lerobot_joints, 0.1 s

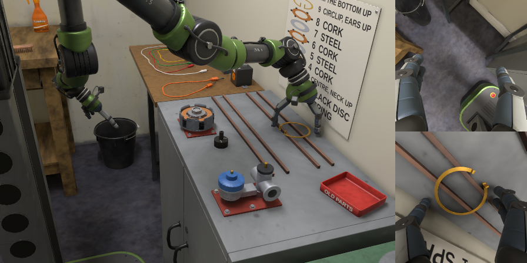R joints -22 44 36 -39 -65 -106, 709 -37 925, -1 0 -100, -77 64 1, 116, tips 0 -67 145, 12 65 147, -12 66 146. L joints 102 -9 75 37 -93 9, 145 509 738, 33 33 -88, 63 -77 -5, 126, tips 0 75 145, 12 -74 147, -12 -74 147. Torso joints 747. Base. Camera 101 -938 1500, 26 82 -50, 96 -29 2
{"right_j1.pos": -21.7, "right_j2.pos": 43.8, "right_j3.pos": 36.4, "right_j4.pos": -38.6, "right_j5.pos": -64.7, "right_j6.pos": -106.2, "right_grip.pos": 92, "right_thumb_x.pos": 0.0, "right_thumb_y.pos": -67.0, "right_thumb_z.pos": 145.3, "right_index_x.pos": 11.5, "right_index_y.pos": 65.4, "right_index_z.pos": 146.9, "right_middle_x.pos": -11.5, "right_middle_y.pos": 65.9, "right_middle_z.pos": 146.5, "left_j1.pos": 101.7, "left_j2.pos": -9.3, "left_j3.pos": 75.2, "left_j4.pos": 36.8, "left_j5.pos": -92.9, "left_j6.pos": 9.1, "left_grip.pos": 100, "left_thumb_x.pos": 0.0, "left_thumb_y.pos": 75.2, "left_thumb_z.pos": 145.4, "left_index_x.pos": 11.5, "left_index_y.pos": -74.1, "left_index_z.pos": 146.5, "left_middle_x.pos": -11.5, "left_middle_y.pos": -74.1, "left_middle_z.pos": 146.5, "t1.pos": 747.4, "forward.pos": 0.0, "left.pos": 0.0, "turn_left.pos": 0.0}

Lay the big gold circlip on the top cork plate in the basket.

{"right_j1.pos": -21.7, "right_j2.pos": 43.8, "right_j3.pos": 36.5, "right_j4.pos": -38.6, "right_j5.pos": -64.7, "right_j6.pos": -106.2, "right_grip.pos": 75, "right_thumb_x.pos": 0.0, "right_thumb_y.pos": -53.0, "right_thumb_z.pos": 146.3, "right_index_x.pos": 11.5, "right_index_y.pos": 48.4, "right_index_z.pos": 149.9, "right_middle_x.pos": -11.5, "right_middle_y.pos": 66.3, "right_middle_z.pos": 146.8, "left_j1.pos": 101.7, "left_j2.pos": -9.3, "left_j3.pos": 75.2, "left_j4.pos": 36.8, "left_j5.pos": -92.9, "left_j6.pos": 9.1, "left_grip.pos": 100, "left_thumb_x.pos": 0.0, "left_thumb_y.pos": 75.2, "left_thumb_z.pos": 145.4, "left_index_x.pos": 11.5, "left_index_y.pos": -74.1, "left_index_z.pos": 146.5, "left_middle_x.pos": -11.5, "left_middle_y.pos": -74.1, "left_middle_z.pos": 146.5, "t1.pos": 747.4, "forward.pos": 0.0, "left.pos": 0.0, "turn_left.pos": 0.0}
